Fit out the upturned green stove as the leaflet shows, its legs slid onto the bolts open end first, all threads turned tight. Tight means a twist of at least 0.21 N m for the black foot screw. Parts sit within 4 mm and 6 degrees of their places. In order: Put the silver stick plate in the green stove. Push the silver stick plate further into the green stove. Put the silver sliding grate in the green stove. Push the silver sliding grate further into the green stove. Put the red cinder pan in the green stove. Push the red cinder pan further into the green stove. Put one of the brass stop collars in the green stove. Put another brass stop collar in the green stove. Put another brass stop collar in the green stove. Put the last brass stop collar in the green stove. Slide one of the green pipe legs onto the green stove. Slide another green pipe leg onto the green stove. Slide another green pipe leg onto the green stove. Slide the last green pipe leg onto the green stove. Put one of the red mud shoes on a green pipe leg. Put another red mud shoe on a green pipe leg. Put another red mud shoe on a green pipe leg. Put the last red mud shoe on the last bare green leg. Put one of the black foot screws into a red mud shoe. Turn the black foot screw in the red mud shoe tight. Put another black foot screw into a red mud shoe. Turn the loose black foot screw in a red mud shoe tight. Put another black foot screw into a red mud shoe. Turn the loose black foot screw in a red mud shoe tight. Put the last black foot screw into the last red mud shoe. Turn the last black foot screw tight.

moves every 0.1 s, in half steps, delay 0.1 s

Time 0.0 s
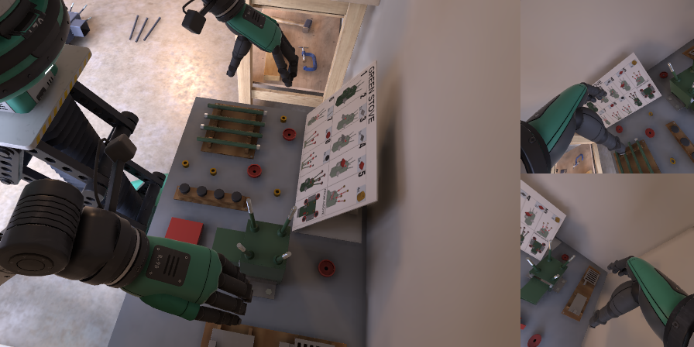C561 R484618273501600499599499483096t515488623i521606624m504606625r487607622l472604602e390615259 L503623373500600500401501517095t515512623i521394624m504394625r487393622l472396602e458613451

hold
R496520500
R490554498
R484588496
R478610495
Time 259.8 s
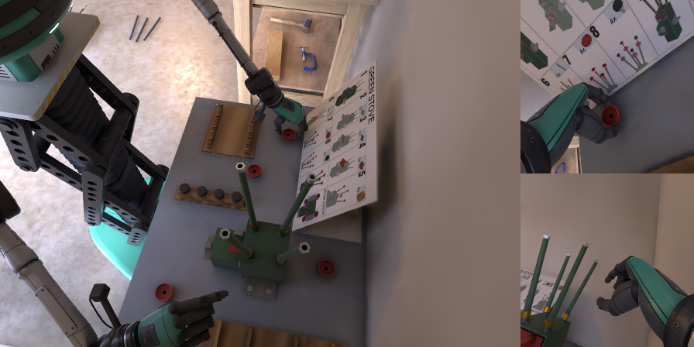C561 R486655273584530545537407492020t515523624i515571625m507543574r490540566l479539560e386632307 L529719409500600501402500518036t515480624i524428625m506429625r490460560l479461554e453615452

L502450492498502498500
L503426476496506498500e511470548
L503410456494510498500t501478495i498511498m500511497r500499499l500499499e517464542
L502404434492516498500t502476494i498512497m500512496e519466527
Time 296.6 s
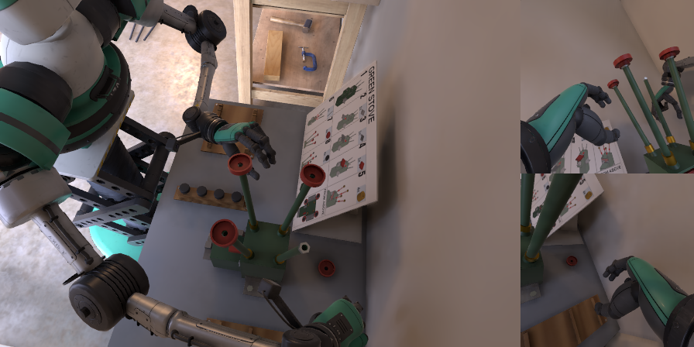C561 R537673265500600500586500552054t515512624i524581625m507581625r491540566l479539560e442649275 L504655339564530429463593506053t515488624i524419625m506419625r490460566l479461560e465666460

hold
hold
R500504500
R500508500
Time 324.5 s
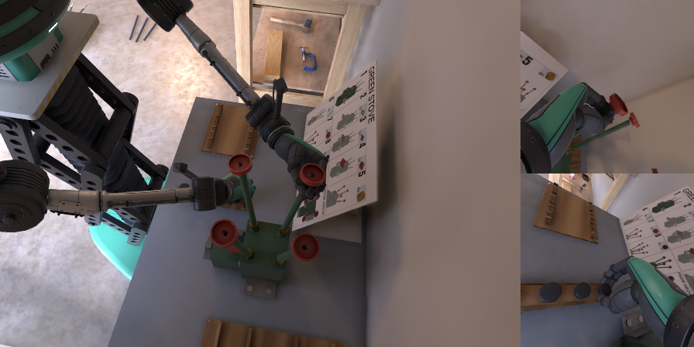C561 R489711349500600500564500577020t515529624i525562625m505565625r490543556l478542551e400631310 L524637315485487402403486517000t516455622i523449625m505457621r490460563l479460557e451617423

R500450500502500498500i497489496 L504502512t505466479m499510493r500500497l500500498
R500428500504502494500 L504502516r500500497l500500498
R496406502510502488500t502523492i497488496m501486494 Lm499510493l500500498
R490390504517502477500t502526490i497487495m501485493 L506502516r500499498l500499498
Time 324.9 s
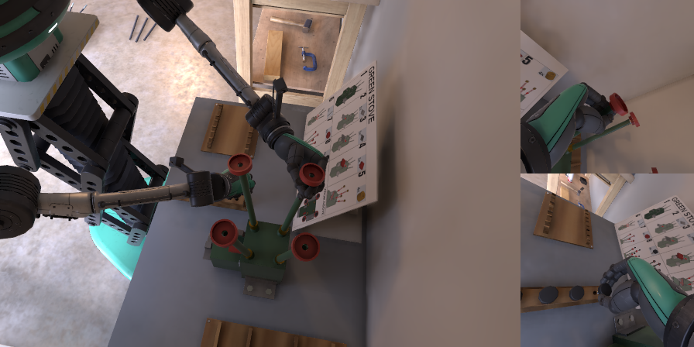C561 R489699348504600502565496576020t515529624i524562625m505565626r490543556l478542551e394631305 L524637316484487402403486518000t516455622i524449625m505458621r490460559l479460554e451618424

R486380504523504469500t503529488i497485494m500483492 Lr500499498l500499498
R484378504525504467500e427490474 Lt504465478
R484378506525504467500t503530488
R486378506525504465500 Lr500499499l500499499
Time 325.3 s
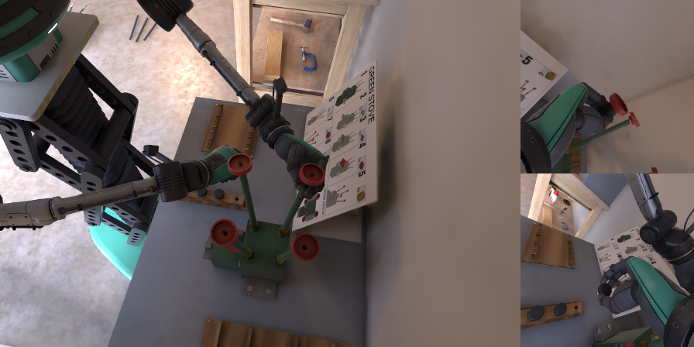C561 R486672349526595518563469572019t515529624i525562625m505565625r490543556l478542551e379628299 L524637316484487402403486518000t516455622i524449625m505458621r490459557l478459552e451618424

R492376504523504469500
R502376500517502477500
R520380495506498494500t503527489i497486495m501484493e526498485 Lr499498499
R544386489490492514500e592504481
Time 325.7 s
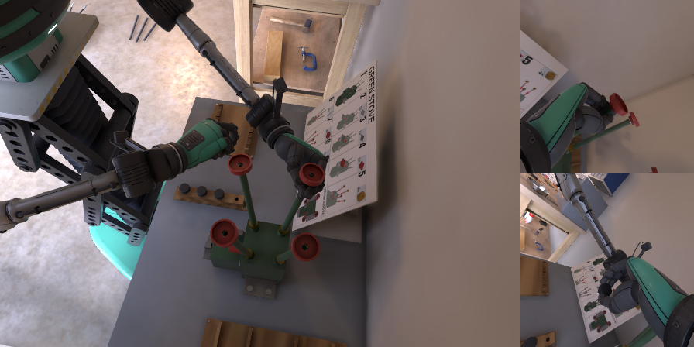C561 R487642349543585530556449565019t515529624i525562625m505565625r490543556l478542551e375626294 L524637316484487402403486518000t516455622i524449625m505458621r490458556l478458551e451618424

R562402482477488531500t502523492i497489496m501486494e648498482
R569424478469488541500t501519494i497491497m501488495e678478485
R573436476465486545500t501521493i497490497e686450489
R581440468465482545500t502524491i497488496m500487494e684422497
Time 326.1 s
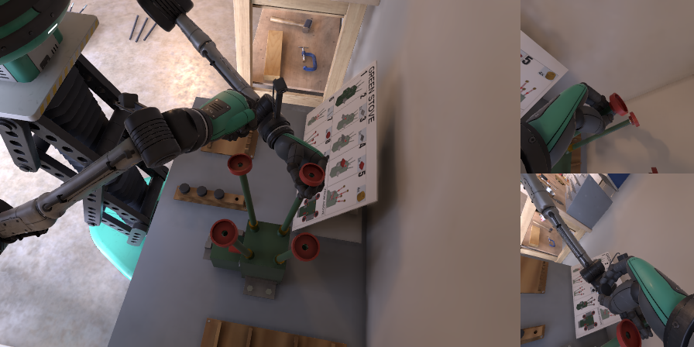C561 R498627345520597517559475576020t515529624i525562625m506565625r490543556l478542551e411621291 L524637316484486402403486518000t516455622i524449625m505458621r490457556l478458551e451618424

R587442461467480541500t503527490i497487496m499485494e668402511
R591450451473476533500t503528489i496486495m499484493e639398520
R589458447481474525500t504530488i496485494m500483492
R579472448488476516500t504529488
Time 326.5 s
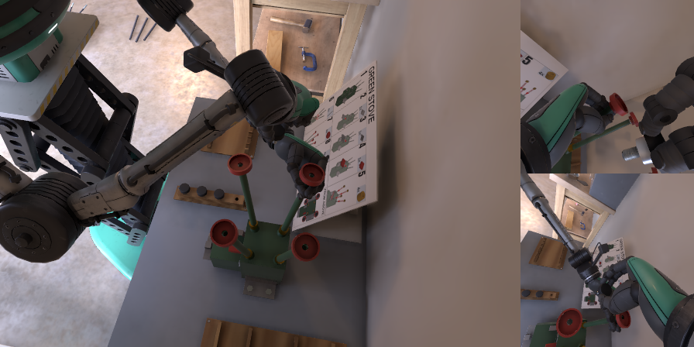C561 R518615332488599494546511588020t514529624i524562625m506565625r490543556l478542551e442599295 L524637316484486402403486518000t516455622i524449625m505458621r490457556l478458551e451618424

R571482450494478508500 L506502516
R559494454496480506500t504530488m499484493
R535514471496488502500
R514526486498494498500
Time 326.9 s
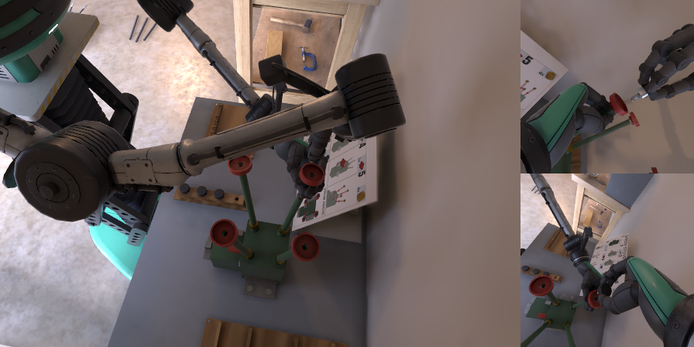C561 R529614322483598489532516593020t514529624i524562625m506565625r490543556l478542551e453583301 L524637316484487402403486518000t516455622i524449625m505458621r490457556l478458551e451618424

R504520496
Lt503466479
hold
hold
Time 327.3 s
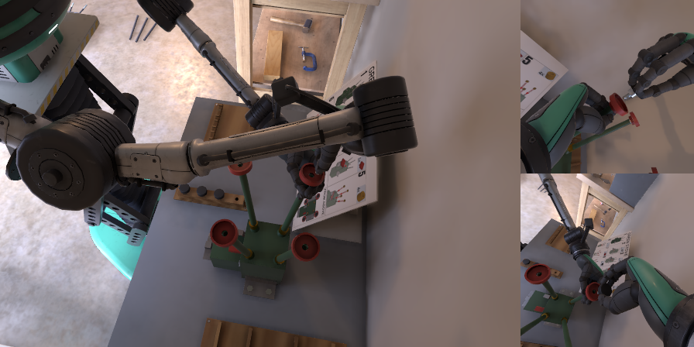C561 R530616321484598489531515594020t514529624i524562625m506565625r490543556l478542551e453584301 L524637316484487402403486518000t516455622i524449625m505458621r490457556l478458551e451618424

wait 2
R500498508
hold
Rt504529489i497486495
hold
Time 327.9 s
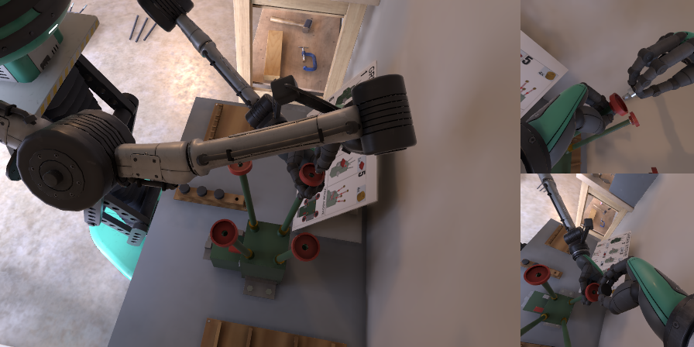C561 R530616321484598489531515594020t514529624i524562625m506565625r490543556l478542551e453584301 L524637316484487402403486518000t516455622i524449625m505458621r490457556l478458551e451618424

hold
hold
Re500488488
R502500506e499476478
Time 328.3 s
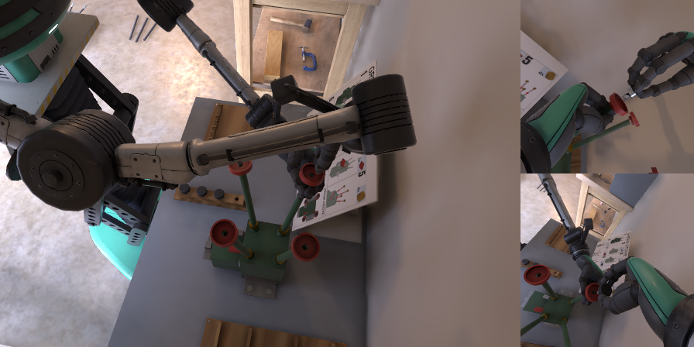C561 R530616321484598489531516594020t514529624i523562625m506565625r490543556l478542551e453583300 L524637316484487402403486518000t516455622i524449625m505458621r490457556l478458551e451618424

Re497472474
Re497476476
Re499474478
Re497470478
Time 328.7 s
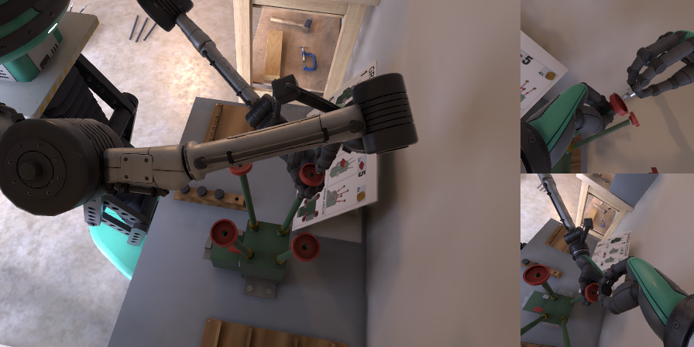C561 R530617321484598489531516594020t514529624i523562625m506565625r490543556l478542551e452577295 L524637316484486402403486518000t516455622i524449625m505458621r490457556l478458551e451618424

R500498504500500500500e499468482
Re502468486
Re502468488
Re502466490
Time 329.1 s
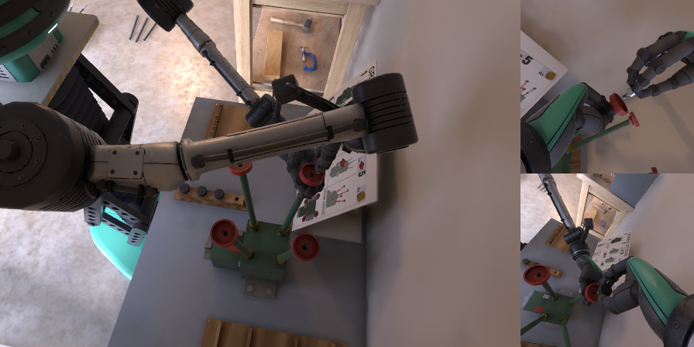C561 R530617322484598489531516594020t514529624i523562625m506565625r490543556l478542551e452570291 L524637316484486402403486518000t516455622i524449625m505458621r490457556l478458551e451618424

Re500468492
Re500468494
Re498468496
R500498502 Lt502466479i494520490
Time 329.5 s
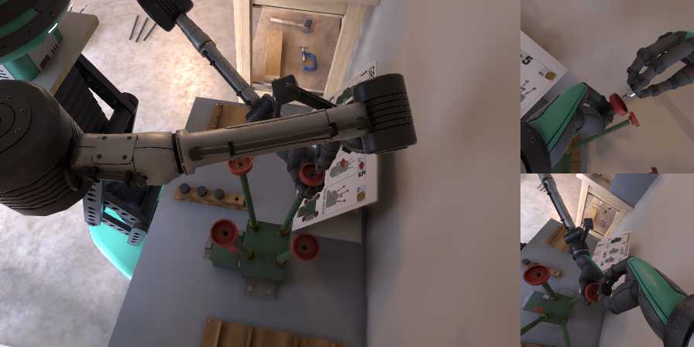C561 R530617321484598489531516594020t514529624i523562625m506565625r490543556l478542551e452563290 L524637316484486402403486518000t516455622i524449625m505458621r490457556l478458551e451618424

hold
hold
R500500506
hold
hold
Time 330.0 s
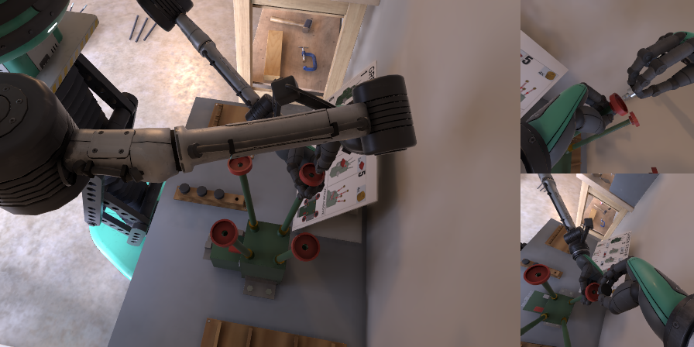C561 R530617321484598489531515594020t514529624i523562625m506565625r490543556l478542551e452563290 L524637316484487402403486518000t516455622i524449625m505458621r490457556l478458551e451617424

R498500506
R496502506
R494504506
R494506506
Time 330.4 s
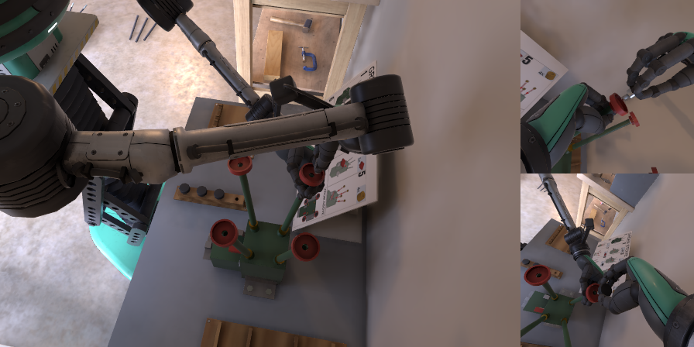C561 R529617322484598489531516594020t514529624i523562625m506565625r490543556l478542551e451563289 L524637316484487402403486518000t516455622i524449625m505458621r490457556l478458551e451617424

R494506506
R496506506
R498506504
R498508504
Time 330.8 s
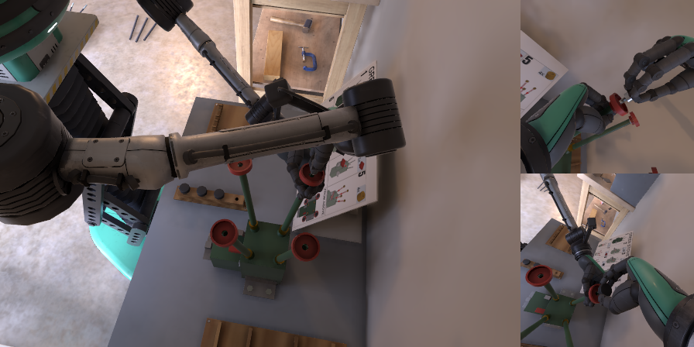C561 R528619322484598489531515594020t514529624i523562625m506565625r490543556l478542551e451564288 L524637316484487402403486518000t516455622i524449625m505458621r490457556l478458551e451617424

R498508504
R498508502
R500508502
R500508502
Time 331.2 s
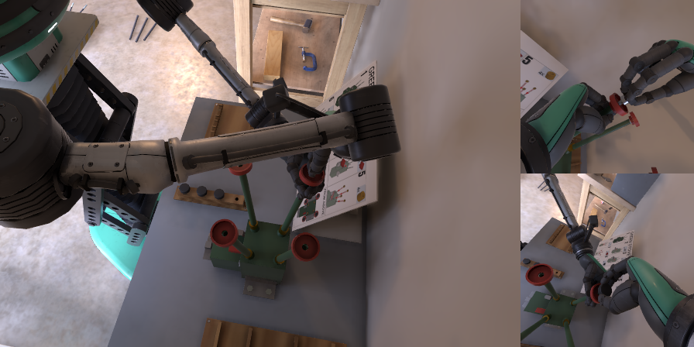C561 R528621322484598489531515594020t514529624i523562625m506565625r490543556l478542551e450565287 L524637316484487402403486518000t516455622i524449625m505458621r490457556l478458551e451617424

R500508504
R500506504
hold
hold
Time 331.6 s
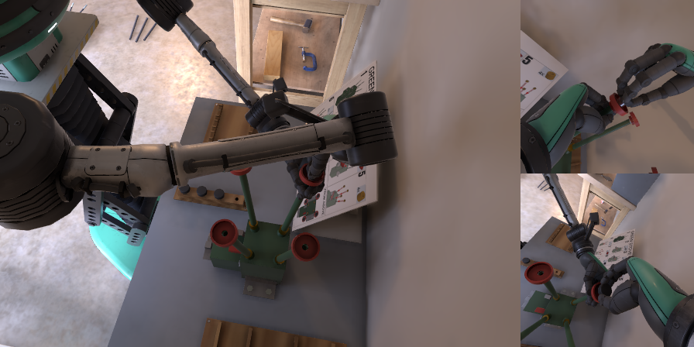C561 R528622321484598489531516594020t514529624i523562625m506565625r490543556l478542551e450565287 L524637316484487402403486518000t516455622i524449625m505458621r490457556l478458551e451617424

R500500506498504500500
R500500506496508500500
R498500504496512498500
R498500504496522496500e485488474
R500500504490554494500
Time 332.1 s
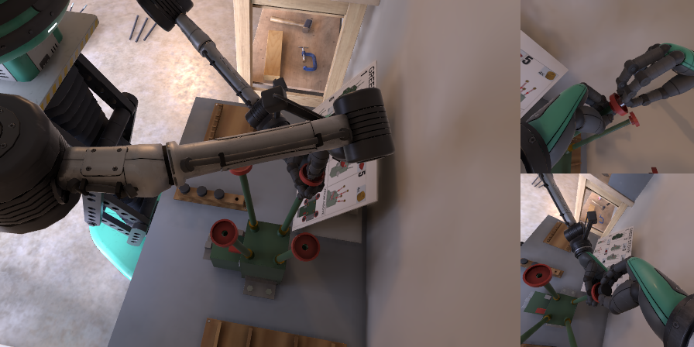C561 R528622322484598488538517591020t514529624i523562625m506565625r490543556l478542551e448564284 L524637316484487402403486518000t516455622i524449625m505458621r490457556l478458551e451617424

R500500504486582490500
R498500502484592488500e467458461
R498500502484592488500
R498500502484592488500
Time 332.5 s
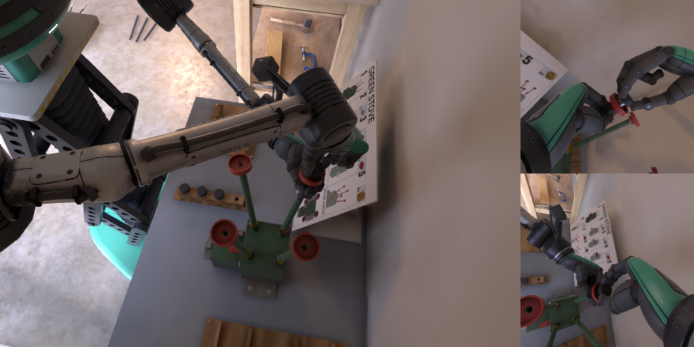C561 R528622322483598488583520552020t514529624i523562625m506566625r490543556l478542551e443556277 L524637316484487402403486518000t516455622i524449625m505458621r490457556l478458551e451617424

R498500502484592488500e508460516
R498500502484592488500
R498500500482596489500
R498500500480600489500e542482565
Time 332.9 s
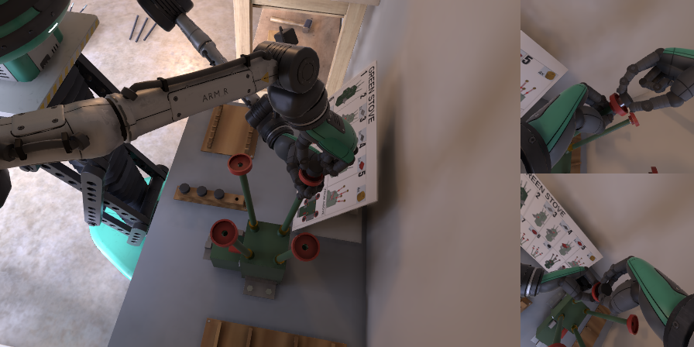C561 R528622322484598489598514485020t514530624i524563625m506566625r490543556l478542551e446550283 L524637316484486402403486518000t516455622i524449625m505458621r490457556l478458551e451618424

R498500500480602489500
R498500500480602491500
R498498500482602491500t502527489i497484494m500483492 Lt501466479
R496498502482602491500e541530601
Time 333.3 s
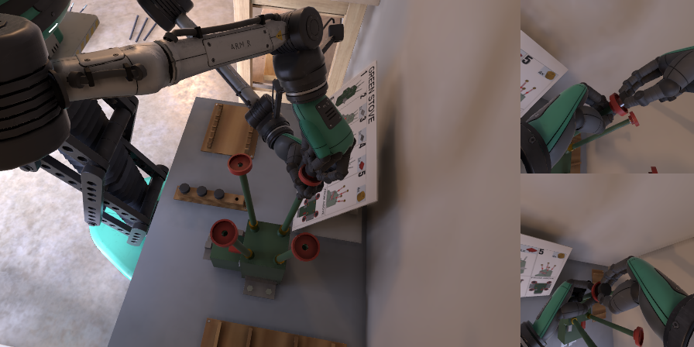C561 R528622322485598489561501421020t516530624i524563625m506565625r490543556l478542551e456551300 L524637316484486402403486518000t516455622i524449625m505458621r490457556l478458551e451618424

R496498502482600491500
R494498504484586492500t501529488i497483494
R492498504490550496500t502531487m499483492
hold
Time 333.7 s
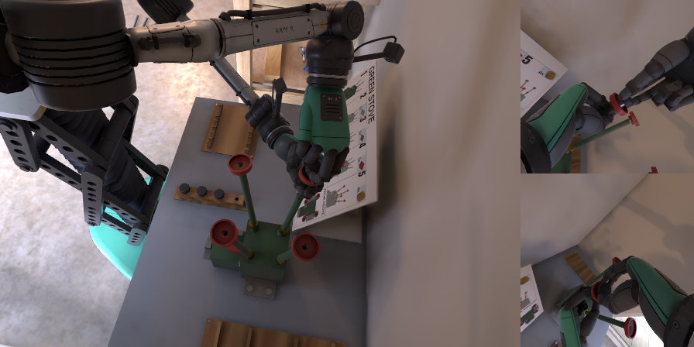C561 R528623322485598489500489401020t516529624i524563625m506565625r490543556l478542551e461559318 L524637316484486402403486518000t516455622i524450625m505458620r490457556l478458551e451618424

hold
R498498502500500500500
Rt500530487
hold
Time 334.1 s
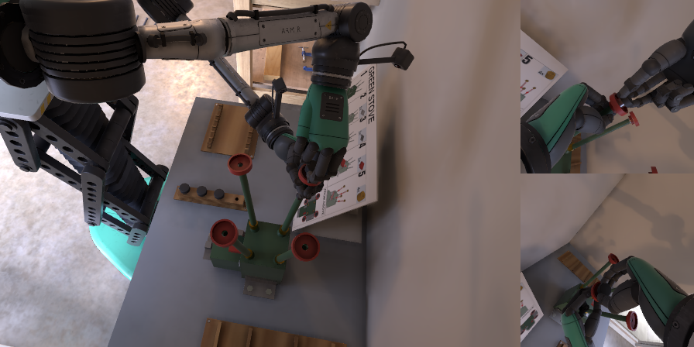C561 R528623321486598489497488401020t517529624i523563625m505564625r490543556l478542551e461559318 L524637316484487402403486518000t516455622i524450625m505458620r490457556l478458551e451618424

hold
hold
R500498504500500500500t499531487
hold
hold
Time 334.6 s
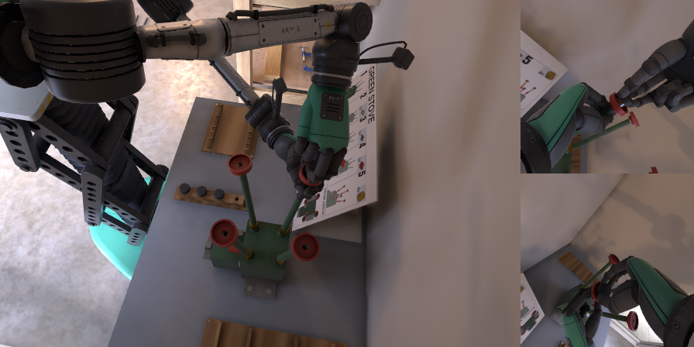C561 R529623321486598488497488401020t516529624i523563625m505564625r490543556l478542551e461559318 L524637316484487402403486518000t516455622i524449625m505458620r490457556l478458551e451618424

Lm498509493
R500498504500500500500 Lt502467478i494519490m497508493
Lm498509494
Lm497508494
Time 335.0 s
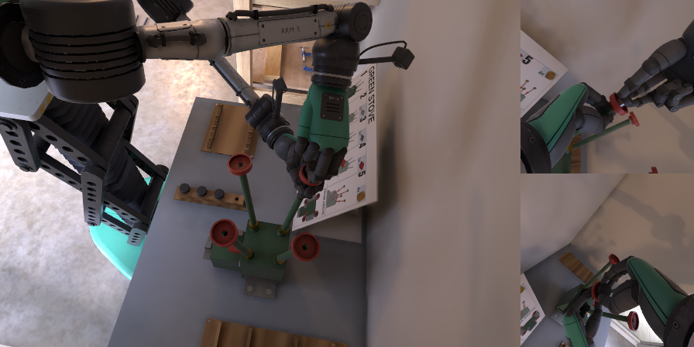C561 R529623321487598488497488401020t516529624i523563625m505564625r490543556l478542551e461559318 L524637316484487402403486518000t517455622i523449625m506458620r490457556l478458551e451618424

Rt499531487 Lt500468479m497508495
Rt499522492i498489496m501488495
R494498504500496504500t500507498i500497499m500496499 L507502518i495520490
R492498506502482508500t500499500i500501500m500501500 L505504520
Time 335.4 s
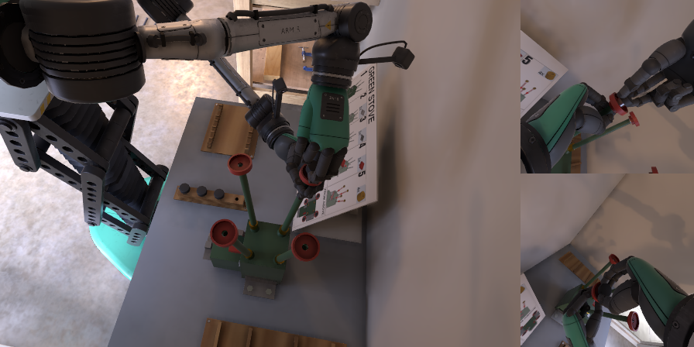C561 R529623321486598488498488401021t516528624i523563625m505565625r490543556l478542551e461559318 L524637316484487402403486518000t517455622i523449625m506458620r490457556l478458551e451618424

R494500506508446512500t500499500i500502500 L505504522t505466479m498509494
R496504506514414514500t499498500i499502500m500502500
R496502506518396513500t499498500i499501500m500503500e463456393 L505504522500498500500t504466479i494521490m498510494
R496498506520388513500t499497500i499503500m500504500 L505504522i494522489
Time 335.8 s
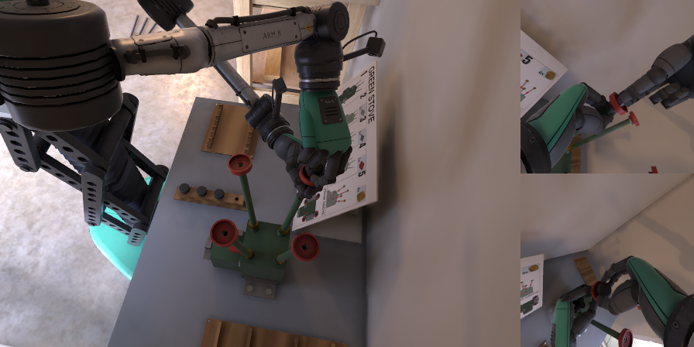C561 R528623321484598488552498414026t516525624i523567626m505567625r490543556l478542551e456552301 L524637316484486402403486518000t517454621i524448626m506457621r490457556l478458551e451618425

R496498508520386515500e449474401 Lm499511493
R496498508520386513500m500501500e447488411
R496496508518390513500m500499500
R496496506518396511500
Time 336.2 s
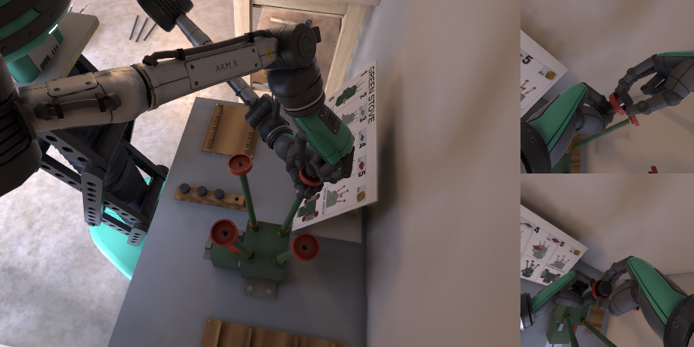C561 R527624322483598488597515482032t516523624i523570626m505570625r490543556l478542551e446550283 L524637316484486402403486518000t516454621i524448626m505458621r490457556l478458551e451618425

R498496504518410509500
R500496504514426508500i501499499
R500496506512436506500
R500496506510442506500
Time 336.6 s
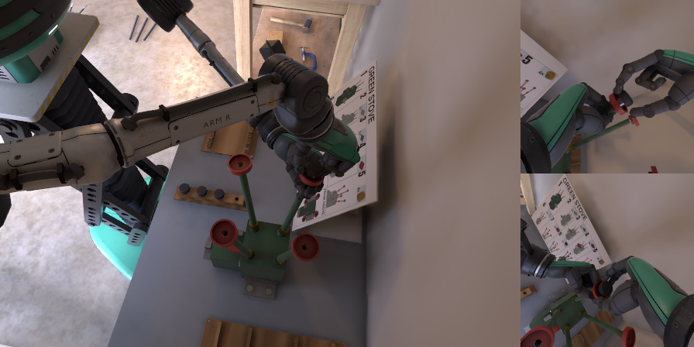C561 R527623321484598488587520546031t516523624i524569625m505570625r490543556l478542551e442556277 L524637316484486402403486518000t516454621i524448626m505458621r490457556l478458551e451618425

R500498506510442508500i500499500m500498499e504524506
R498498506510442508500
R498498506510442506500
R498498504510440506500
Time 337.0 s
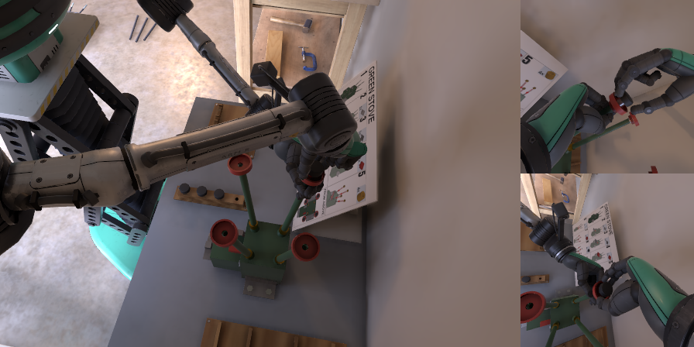C561 R527623321484598488558519579030t516523624i523568625m505569625r490543556l478542551e444561279 L524637316484486402403486518000t516454621i524448626m505458621r490457556l478458551e451618425

R500498506510438508500
R500498506510436508500m500499500
R500500504508436508500
R500500504508440508500
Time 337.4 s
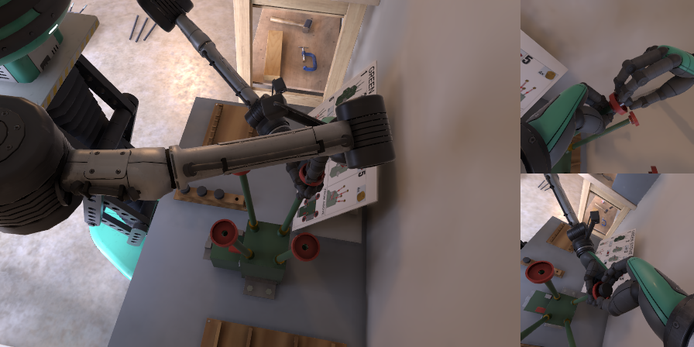C561 R527623321484598489520514597030t516523624i523568625m505568625r490543556l478542551e452566291 L524637316484486402403486518000t516454621i524448626m505458621r490457556l478458551e451618425

R498498506506462506500
R498498506500486502500
Ri500501501m501501501r500498503l501498502
Rr500497504l500499503
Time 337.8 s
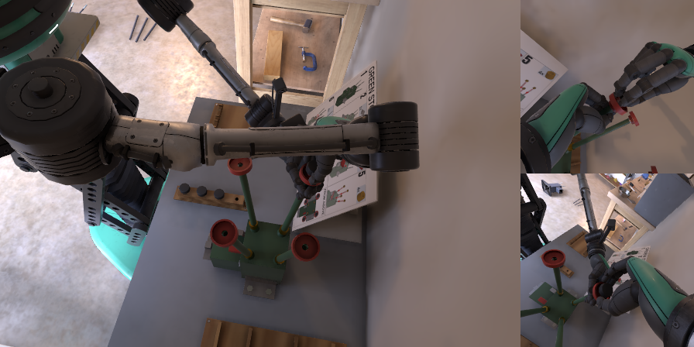C561 R527623321484598488502512599030t516523624i523568625m505568625r490542557l478542551e456567300 L524637316484486402403486518000t516454621i524448626m505458621r490457556l478458551e451618425

Ri500501500m501501500l500499502
Rr500500502l500500502
R498498508r500500502
hold
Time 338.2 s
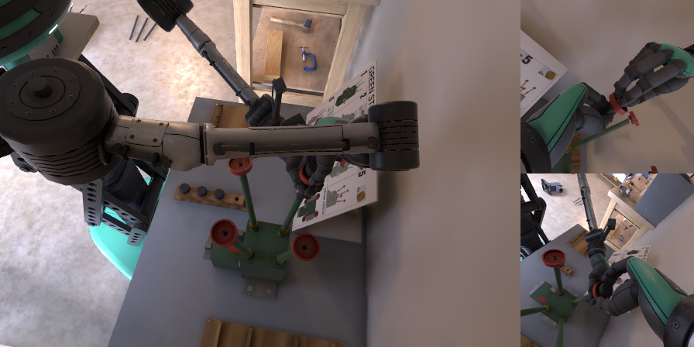C561 R527623321484598488502512599031t516523624i523569625m506569625r490541561l478541554e456567300 L524637316484486402403486518000t516454621i524448626m505458621r490457556l478458551e451618425

Rr500500502l500500502
Rt499501500m500501500r500500502
Rr500500502
Rr500500502l500500502
R500498506500502500500t500505500i500496500m500496500r500500503l501499503
R502498506500504498500
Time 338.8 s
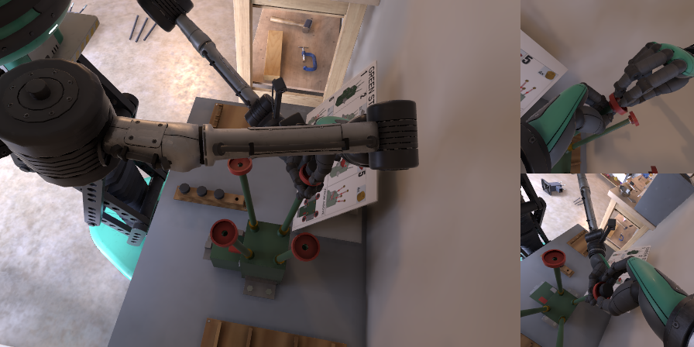C561 R527623321484598488503512599029t515525624i523569625m506569625r490540564l478540558e456567300 L524637316484486402403486518000t516454621i524448626m505458621r490457556l478458551e451618425

R500498506498510498500i500496500m500496500l501499502
R498498506496516498500t500499500i500496500m500501500e487492468
R500498506492534496500t501507499m500497499
R500498506488562492500t503524492i499490497m500488496r500500498l500500498
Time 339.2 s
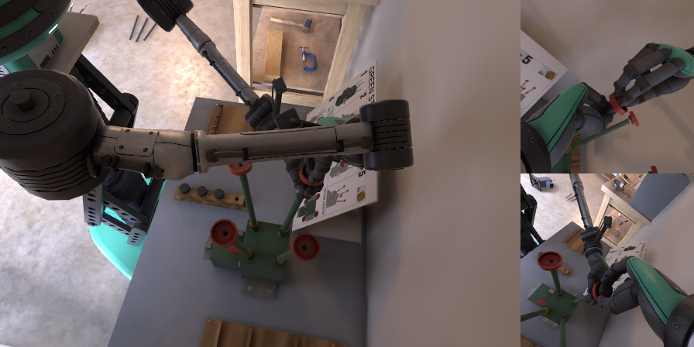C561 R528623321484598488518515597025t515526624i524564625m506568625r490540566l479539560e453566293 L524637316484486402403486518000t516454621i524448626m505458621r490457556l478458551e451618424

R498498506486582488500t505539483i497483493m499481492r500500497e448472413
R498498506486588488500i497482493m499481492l501500497
R500498506486588488500t505539480i497481492m499479490r500500497l501501497
R500498506486588488500i497480492r500500497e477456475
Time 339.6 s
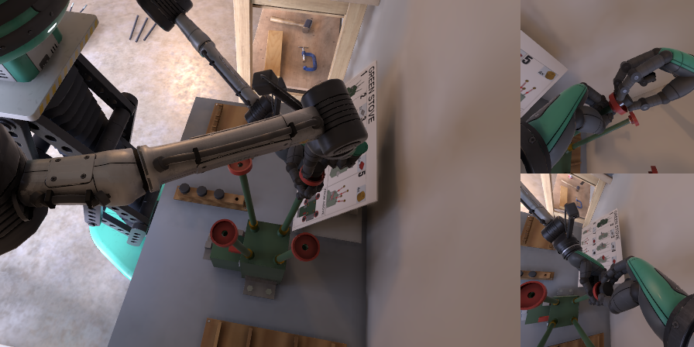C561 R527624321483598488573521566020t516530624i524564625m505567625r490540563l479539556e444559278 L524637316484486402403486518000t516454621i524448626m505458621r490457556l478458551e451617424

R500498506486588488500t504538481l500500498
R500498506484588488500r500500497l500500498
R500498506482594489500e519484523
R502498504482604489500t503536482i498480492m502480491r500501497l500501498
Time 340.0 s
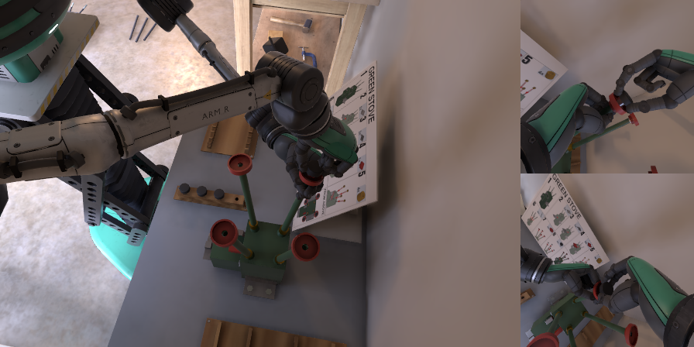C561 R528624322484598489599516494019t516531624i523564625m504567625r490540559l479540553e444552279 L524637316484486402403486518000t516454621i524448626m505458621r490457556l478458551e451618425

R502498504482610487500
R502498504480612487500t502535483i497481492m501481491r500501498l500501498e550492581
R502496504480612487500t502534484i496483493m499481492r500501498
R500496504480612487500
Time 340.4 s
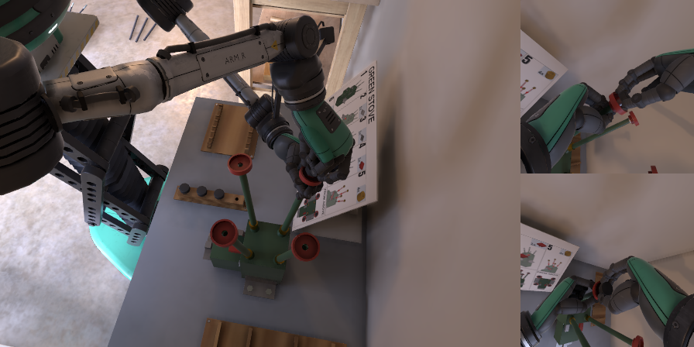C561 R528624322484598489569503428020t516530624i524563625m507566625r490541557l478541552e454552295 L524637316484486402403486518000t516454621i524448626m505458621r490457556l478458551e451618425

R500496504480606489500t502534485i497484494m499483493r500501499l500501499
R498496504482598491500r499502499e533534611
R496496504484582490500
R496496504490546494500
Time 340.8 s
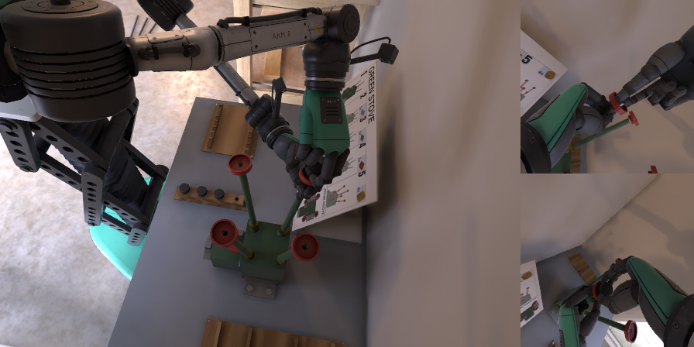C561 R528624322484598488503489401020t516530624i524563625m506566625r490543556l478542551e461560317 L524637316484486402403486518000t516454621i524448626m505458621r490457556l478458551e451618425

hold
hold
R496496504500500500500
hold
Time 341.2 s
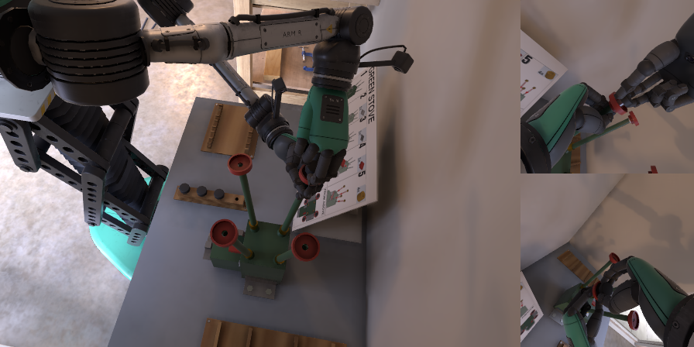C561 R528624322484598488496487401020t516530624i524563625m506566625r489543556l478542551e461561320 L524637316484486402403486518000t516454621i524448626m505458621r490457556l478458551e451618425

hold
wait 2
R498496506500494502500t500518494i499492497m500491496
R496496506502484504500t500501500i500499500m500499500
R498494506508452506500t500499500i500501500m500501500
